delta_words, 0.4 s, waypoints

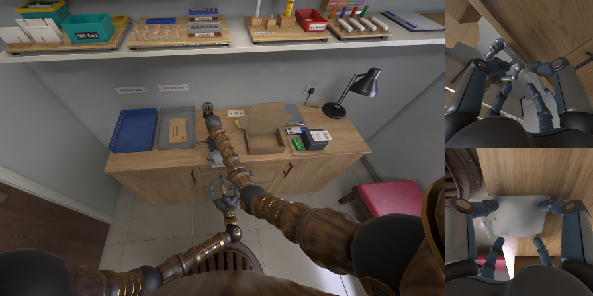R -12 911 593, 11 99 1, 64 -8 76, 114, tips 0 -68 179, 65 1 179, 0 66 179, -67 0 179. L -4 924 411, -20 3 98, 9 100 -1, 57, tips 0 38 179, 38 0 179, 0 -38 179, -38 0 179. Base. Head -5 55. Camera 1755, 0 82 57, 100 0 0

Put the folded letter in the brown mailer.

R right 1 down 4 near 2 tipright 1 close 1t500499500i497498500m500500500r500500500 L left 2 away 34 tipaway 3 ccw 6 tipright 39 close 1t500500499i501500500m500500500r500500500 B500500500
